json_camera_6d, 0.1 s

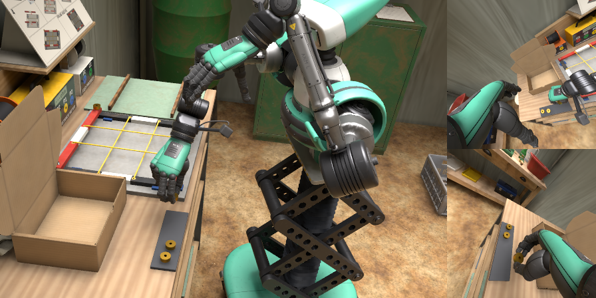R -123 111 1163, -10 83 55, -42 46 -78, 17, tips 15 31 124, 24 64 125, 6 63 125, -10 41 57, -22 41 52. L -12 -104 944, -9 83 55, 98 -2 20, 96, tips 15 12 123, 21 -106 124, 4 -106 125, -13 -107 122, -28 -104 102. Base. Camera 1701, 9 -83 -55
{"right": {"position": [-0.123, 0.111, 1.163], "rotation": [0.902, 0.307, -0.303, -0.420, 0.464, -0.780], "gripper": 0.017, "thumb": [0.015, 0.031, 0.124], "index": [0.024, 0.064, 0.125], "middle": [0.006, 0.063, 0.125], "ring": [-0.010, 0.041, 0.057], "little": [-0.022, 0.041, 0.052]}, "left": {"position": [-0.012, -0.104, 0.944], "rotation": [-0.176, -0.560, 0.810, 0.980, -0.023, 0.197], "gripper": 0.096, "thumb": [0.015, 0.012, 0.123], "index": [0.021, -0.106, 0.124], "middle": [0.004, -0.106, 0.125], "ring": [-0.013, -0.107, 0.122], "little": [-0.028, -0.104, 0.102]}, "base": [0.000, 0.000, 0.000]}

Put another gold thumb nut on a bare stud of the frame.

{"right": {"position": [-0.127, 0.074, 1.196], "rotation": [0.855, 0.351, -0.381, -0.509, 0.436, -0.742], "gripper": 0.003, "thumb": [0.016, 0.043, 0.121], "index": [0.023, 0.059, 0.123], "middle": [0.006, 0.057, 0.123], "ring": [-0.010, 0.041, 0.057], "little": [-0.021, 0.041, 0.052]}, "left": {"position": [-0.012, -0.105, 0.945], "rotation": [-0.176, -0.559, 0.810, 0.980, -0.023, 0.197], "gripper": 0.096, "thumb": [0.015, 0.012, 0.123], "index": [0.021, -0.106, 0.124], "middle": [0.004, -0.106, 0.125], "ring": [-0.013, -0.107, 0.122], "little": [-0.028, -0.104, 0.102]}, "base": [0.000, 0.000, 0.000]}
